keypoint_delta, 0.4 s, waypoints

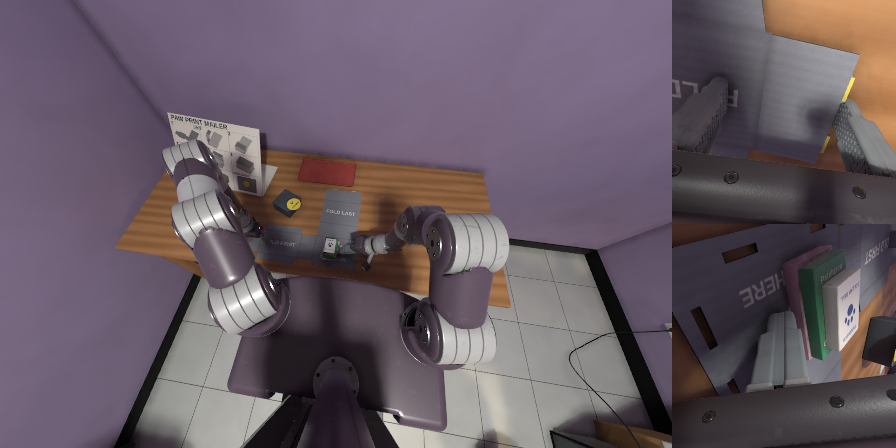R 30 860 342, -76 64 12, -63 -77 9, 0. L -339 861 393, 0 100 -1, -99 0 14, 90. Base. Camera 1596, 0 88 48, 100 0 0

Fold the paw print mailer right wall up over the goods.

R496505499501501499501501500 L517499498493495504483506505
